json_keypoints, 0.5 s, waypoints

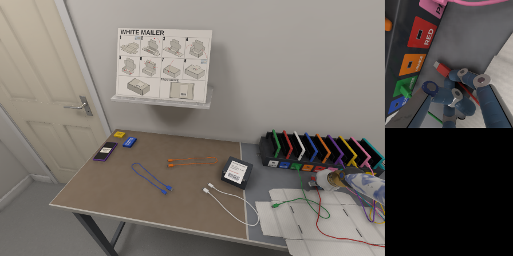R 636 -335 16, 57 -4 -82, -82 6 -57, 14, tips 0 28 100, 7 5 145, -6 5 144. Base. Camera 26 166 721, 79 13 -60, 17 -99 0
{"arm": {"points": [568.3, -329.4, 114.7, 649.9, -335.8, 25.4, 622.4, -333.7, 6.3], "thumb": [0.0, 27.9, 100.2], "index": [6.8, 4.9, 144.8], "middle": [-6.5, 4.7, 144.2]}, "base": [0.0, 0.0, 0.000]}

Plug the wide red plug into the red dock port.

{"arm": {"points": [568.3, -329.6, 120.3, 644.4, -335.4, 27.2, 628.0, -334.1, 15.8], "thumb": [0.0, 27.7, 99.4], "index": [1.8, 3.9, 142.8], "middle": [-0.4, 2.7, 141.1]}}
